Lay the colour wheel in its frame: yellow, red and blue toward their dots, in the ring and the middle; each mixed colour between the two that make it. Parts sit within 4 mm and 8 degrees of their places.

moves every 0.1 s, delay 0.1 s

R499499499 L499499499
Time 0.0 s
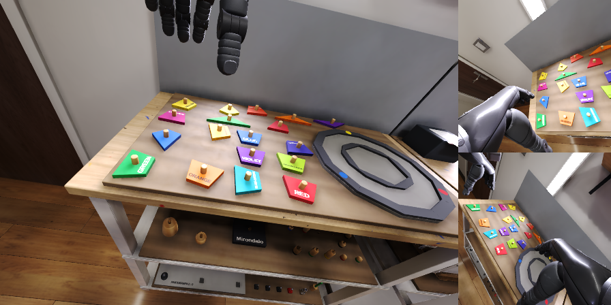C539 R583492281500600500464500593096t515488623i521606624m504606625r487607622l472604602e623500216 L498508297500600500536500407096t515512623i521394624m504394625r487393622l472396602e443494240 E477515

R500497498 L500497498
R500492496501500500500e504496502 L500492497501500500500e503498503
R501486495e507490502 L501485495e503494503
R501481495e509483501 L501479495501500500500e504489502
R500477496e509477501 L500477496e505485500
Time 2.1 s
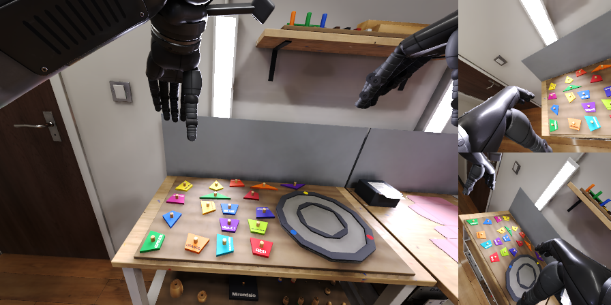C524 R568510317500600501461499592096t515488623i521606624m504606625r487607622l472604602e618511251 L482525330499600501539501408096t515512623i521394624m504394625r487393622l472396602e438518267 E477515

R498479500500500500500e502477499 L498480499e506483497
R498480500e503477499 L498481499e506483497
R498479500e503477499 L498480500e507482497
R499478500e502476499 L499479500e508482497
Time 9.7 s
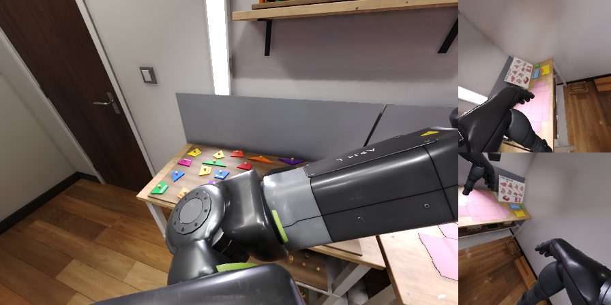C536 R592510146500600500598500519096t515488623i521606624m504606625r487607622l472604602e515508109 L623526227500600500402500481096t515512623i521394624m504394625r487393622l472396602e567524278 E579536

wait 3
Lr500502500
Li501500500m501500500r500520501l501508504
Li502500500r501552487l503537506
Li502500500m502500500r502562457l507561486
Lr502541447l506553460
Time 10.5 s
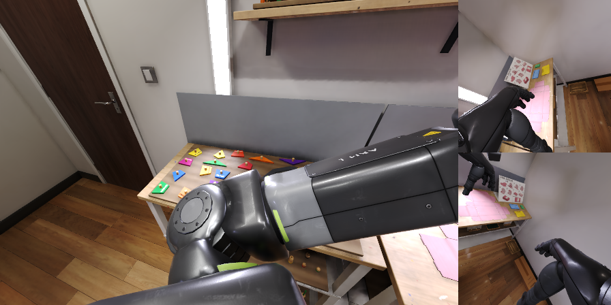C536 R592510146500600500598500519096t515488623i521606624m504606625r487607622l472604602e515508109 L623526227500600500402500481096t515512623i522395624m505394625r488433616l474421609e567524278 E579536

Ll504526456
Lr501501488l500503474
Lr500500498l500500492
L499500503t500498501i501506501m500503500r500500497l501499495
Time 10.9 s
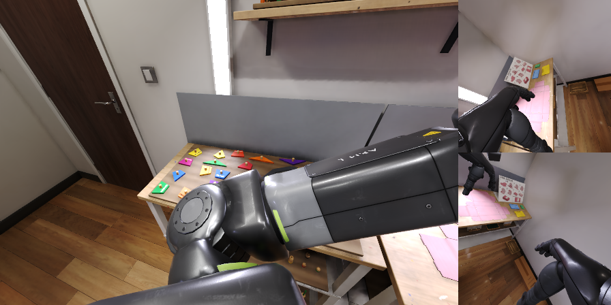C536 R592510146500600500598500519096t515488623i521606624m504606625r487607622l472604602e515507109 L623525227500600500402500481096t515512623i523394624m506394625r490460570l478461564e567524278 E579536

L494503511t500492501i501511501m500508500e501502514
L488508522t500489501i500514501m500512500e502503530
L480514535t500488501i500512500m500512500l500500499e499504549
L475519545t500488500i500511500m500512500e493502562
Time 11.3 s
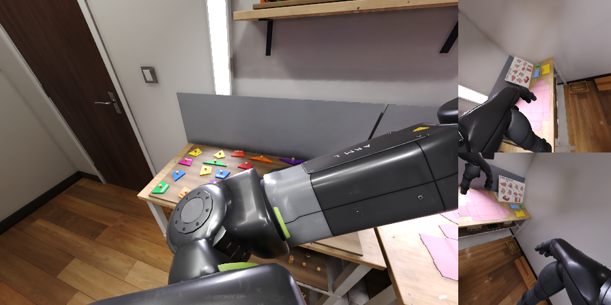C536 R592510146500600500598500519096t515488623i521606624m504606625r487607622l472604602e515508110 L620528233500600500402500481082t515503624i524408626m506404625r490460566l479460560e567525290 E579536

L472522549t500488500i500511500m500512500e485499566
L471521549500499501500t500488500i500512500m500512500e477495564
L471522548t500488500i500512500m500512500e471494561
L472521547t500489500i500512500m500512500e465492557
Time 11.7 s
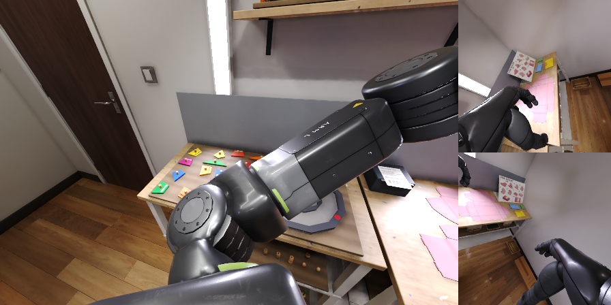C536 R592510146500600500598500519096t515488623i521606624m504606625r487607622l472604602e515507109 L609536251501600500402500481052t515488625i524422626m506419625r490460566l479461560e559524316 E579536

L472522547t500491500i500506500m500512500e460493555
L472521548t500491500i500504500m500505500e462503550
L473521548t500497500m500504500e466514546
L474522548500499500500t500496500e467522543
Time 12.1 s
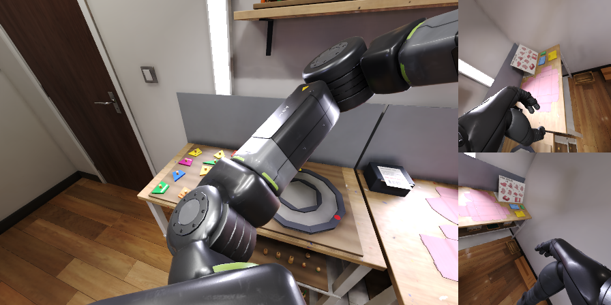C536 R592510146500600500598500519096t515488623i521606624m504606625r487607622l472604602e515508109 L598546270500600500402500480030t515477625i524431626m506431625r490460566l479461560e544525337 E579536

L474522547t500497499i500503499m500503499r500500499e464523540
L474522546t500498500i500501500m500501500e461524537
L474521545
L474522545i500499500m500499500
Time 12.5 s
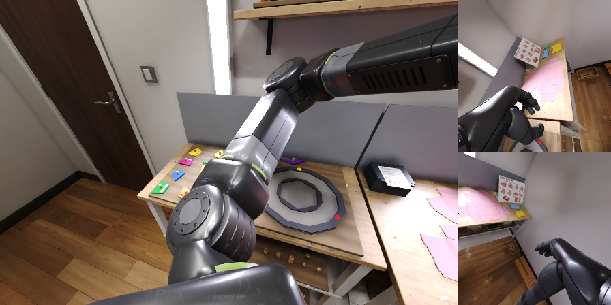C536 R592510146500600500598500519096t515488623i521606624m504606625r487607622l472604602e515508108 L588555288501600500402501479025t515474624i524433625m506433625r490460566l479461560e528535352 E579536

L475522545500499501500
L475522545
L475522544
L475522543
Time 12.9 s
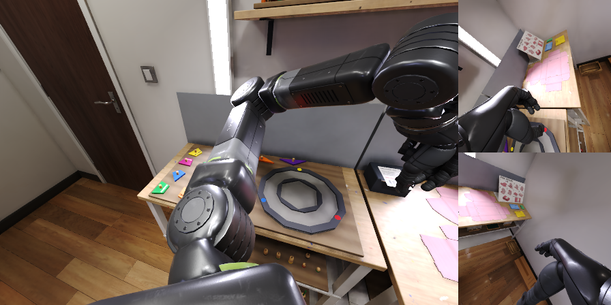C536 R592510146500600500598500519096t515488623i521606624m504606625r487607622l472604602e515508108 L577564306500600500402500479026t515474625i524433625m506432625r490460566l479461560e508546362 E579536

L476522543
L476522542
L477522542500499500500
L477522542
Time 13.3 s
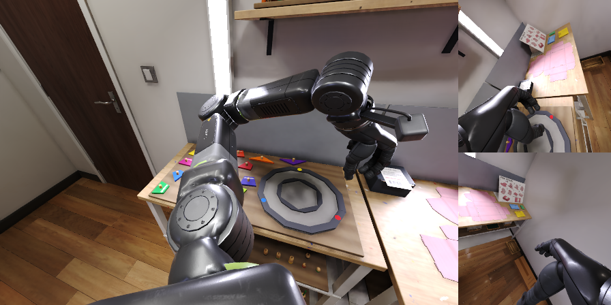C536 R592510146500600500598500519096t515488623i521606624m504606625r487607622l472604602e516508108 L567573323500600500402500479027t515474625i524433625m506432625r490460566l479461560e483556363 E579536

L477522541
L477522541
L478522540e454514484
L479522540
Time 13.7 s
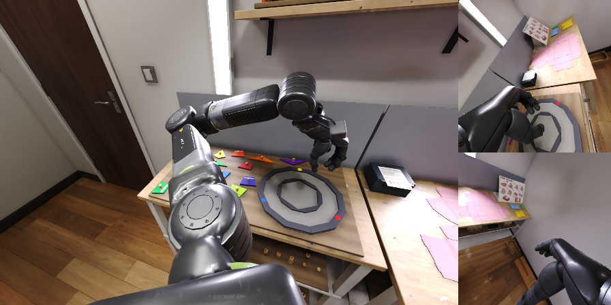C536 R592510146500600500598500519096t515488623i521606624m504606625r487607622l472604602e516508108 L558582340500600500402500478027t515474625i524433625m506432625r490460566l479461560e462561358 E579536

L479522539500499500500
L479522539
L479522537e472506483
L479522538e478508485
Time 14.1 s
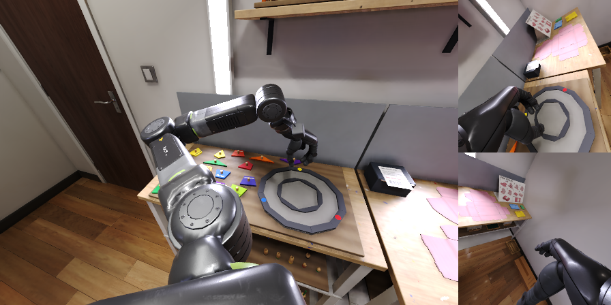C536 R592509146500600500598500519096t515488623i521606624m504606625r487607622l472604602e516508108 L549591355500600499403500477027t515474625i524433625m506432625r490460566l479461560e449564351 E579536

L479522537e481508486
L480522537501499500500e484507488
L481522536
L481521535
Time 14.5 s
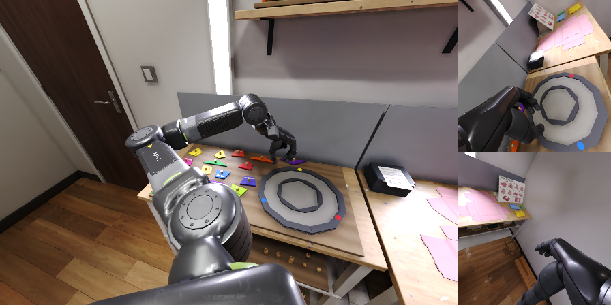C536 R593510146500600500598500519096t515488623i521606624m504606625r487607622l472604602e516508108 L540601370500600500403500476027t515474625i524433625m506432625r490460566l479461560e443567346 E579536

L481522534
L481522533
L482522533500499500500e498506498
L482521532e499509497
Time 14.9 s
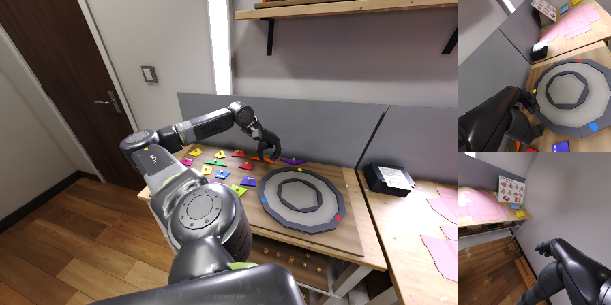C536 R593510146500600500598500519096t515488623i521606624m504606625r487607622l472604602e516508108 L532610384500600500403500476027t515474625i524433625m506432625r490460566l479461560e441568344 E579536

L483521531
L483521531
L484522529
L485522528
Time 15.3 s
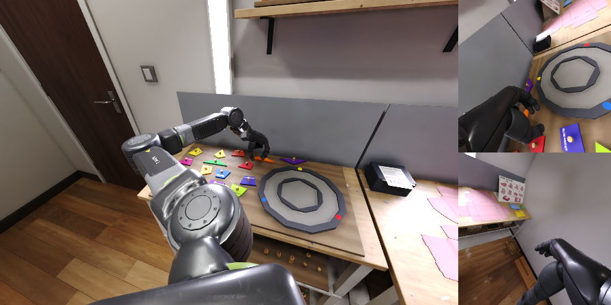C536 R592509146500600500598500519096t515488623i521606624m504606625r487607622l472604602e516507108 L525618397500600499403500476027t515474625i524433625m506432625r490460566l479461560e442570345 E579536

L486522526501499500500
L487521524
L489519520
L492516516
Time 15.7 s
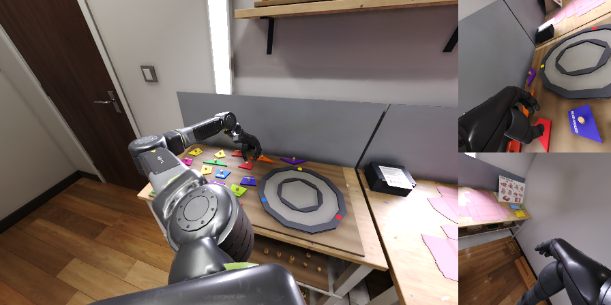C536 R592509146500600500598500519096t515488623i521606624m504606625r487607622l472604602e516507108 L519627407501600500403501475027t515474625i524433625m506432625r490460566l479461560e445572347 E579536

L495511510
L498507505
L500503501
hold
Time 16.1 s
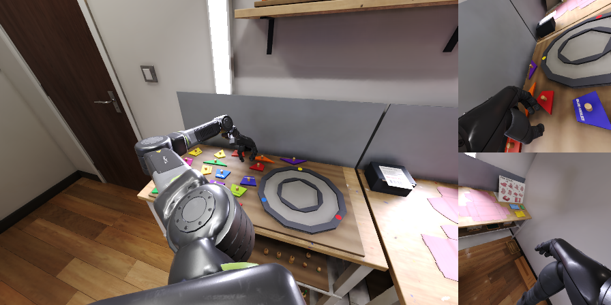C536 R592509146500600500598500519096t515488623i521606624m504606625r487607622l472604602e516507108 L517632411501600500403501475027t515474625i524433625m506432625r490460566l479461560e447574347 E579536

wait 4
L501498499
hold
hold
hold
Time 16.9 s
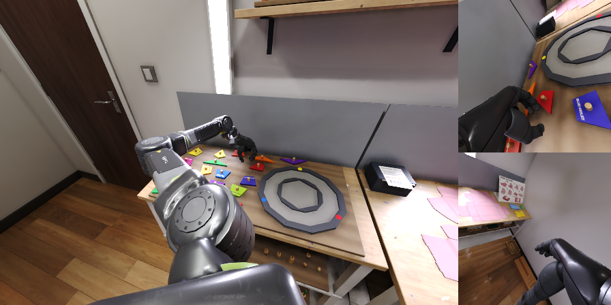C536 R592509146500600500598500519096t515488623i521606624m504606625r487607622l472604602e516507108 L517632411501600500403501475027t515474625i524433625m506432625r490460566l479461560e446573347 E579536

L509498497
L518498495e505501503
L528497492
L531498491
L527501492
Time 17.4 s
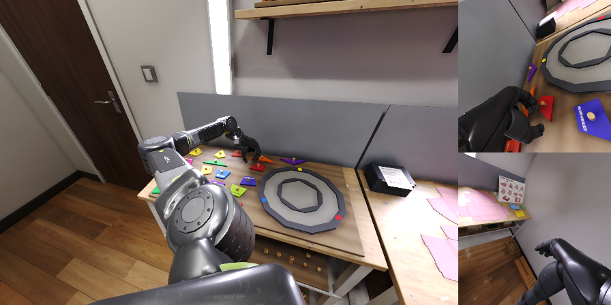C536 R593509146500600500598500519096t515488623i521606624m504606625r487607622l472604602e516508108 L524632409501600500403501475027t515474625i524433625m506432625r490460566l479461560e450573350 E579536

L518503495
L510502497
hold
hold
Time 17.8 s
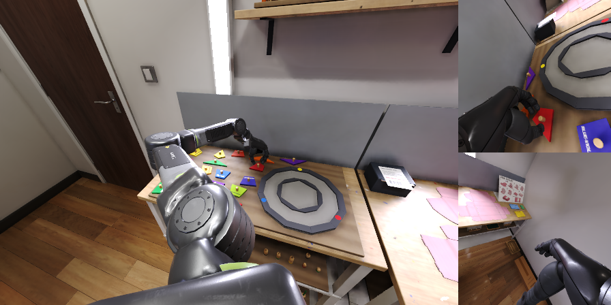C536 R592509146500600500598500519096t515488623i521606624m504606625r487607622l472604602e516508108 L530633408500600500403500475027t515474625i524433625m506432625r490460566l479461560e452572351 E579536

hold
hold
L501506499t500494500i500504500m500504500
L501513499
L502513499t500494500i500504500m500504500
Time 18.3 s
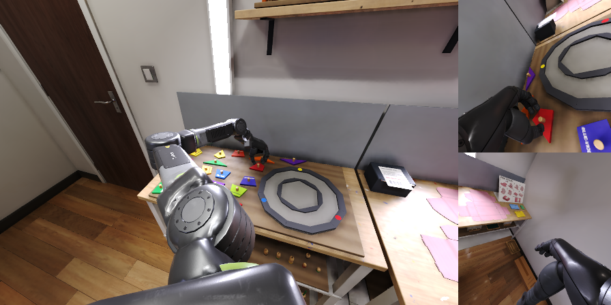C536 R593510146500600500598500519096t515488623i521606624m504606625r487607622l472604602e516508108 L530634407500600500403500475022t515471625i524435625m506434625r490460566l479461560e452573351 E579536

L502507500t500495500i500504500m500504500
Lt500495500i500504500m500504500
Lt500495500i500505500m500504500
Lt500495500i500505500m500504500
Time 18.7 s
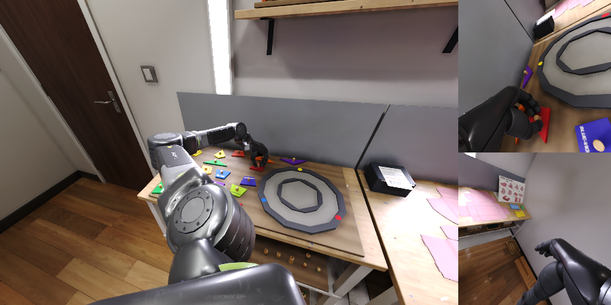C536 R593509146500600500598500519096t515488623i521606624m504606625r487607622l472604602e516508108 L531637407501600500403501475010t515465625i524440625m506439625r490460566l479461560e453573352 E579536

Lt500495500i500505500m500504500
Lt499499499i500505500m501500500
Lm500499500
L500494499t500494498i499501499m500502499l500500499
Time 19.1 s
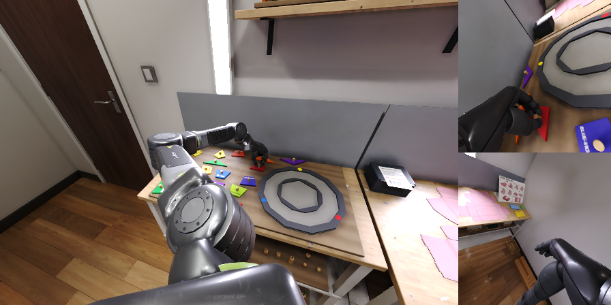C536 R592509146500600500598500519096t515488623i521606624m504606625r487607622l472604602e516508108 L531637408501600500403501475005t515463625i524445626m506441626r490460566l479461560e453573352 E579536

L501486499500499501500i499499500r500499498l500500498
L503477497500497501500t501494499m500503499
L506473494500493501500i500501499r500499498l501500498
L510477488500486500500t500496499e491492496
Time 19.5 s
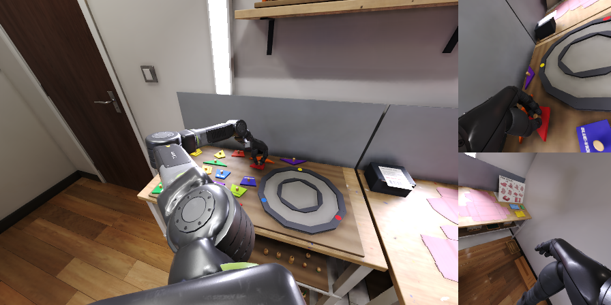C536 R592509146500600500598500519096t515488623i521606624m504606625r487607622l472604602e516508108 L531631407500600500404500472004t515461624i524443626m506440626r490459564l478461558e451570351 E579536

L515483483500480500500r500500499e492493496
L518491479499475501500e495491498
L520496476499472501500e501490501
L522500474499470501500e508494504
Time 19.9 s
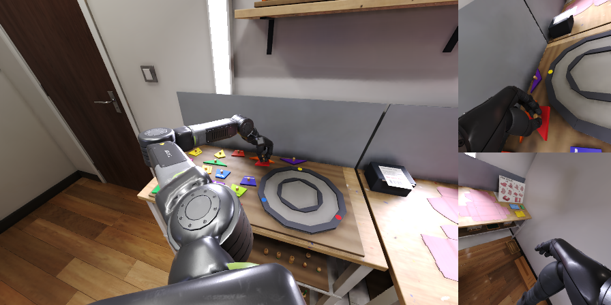C536 R592509146500600500598500519096t515488623i521606624m504606625r487607622l472604602e516507108 L536626400499600499416499446004t515461625i524444625m506440626r490459563l479461557e449567351 E579536

L522500474500469501500e514498507
L522499475500468500500e520499511
L521498476500468500500e526497514
L522498475499468500500
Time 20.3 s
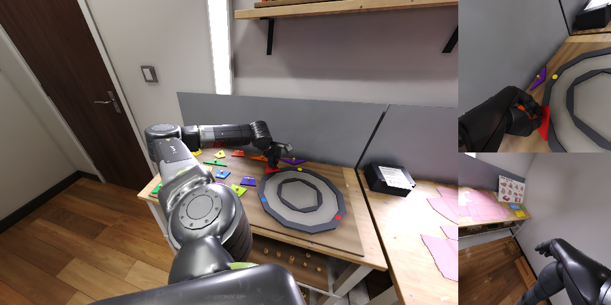C536 R593510146500600500598500519096t515488623i521606624m504606625r487607622l472604602e516508108 L544626390499600499445498416004t515461625i524444625m506440626r490459563l479461557e456566355 E579536

L522499474499468500500
L522499474499468501500
L521500475499468501500
L521499475499468500500
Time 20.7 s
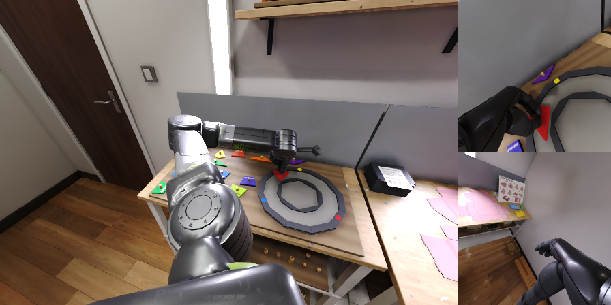C536 R592510146500600500598500519096t515488623i521606624m504606625r487607622l472604602e516508108 L553626380499600497486497401004t515461625i524444625m506440626r490459563l479461557e474562362 E579536

L521500474499468500500
L521499474499469500500
L522499474499468501500
L522499475499468500500e553489498
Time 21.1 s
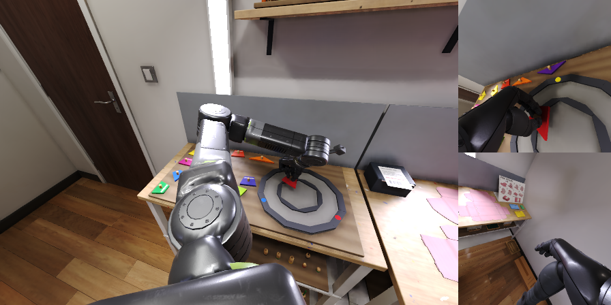C536 R592510146500600500598500519096t515488623i521606624m504606625r487607622l472604602e515508108 L560626369501600496530496405004t515461625i524444625m506440626r490459563l479461557e496558364 E579536

L522500475499469500500
L519501477499471500500
L516505479499475500500
L511511486499483500500
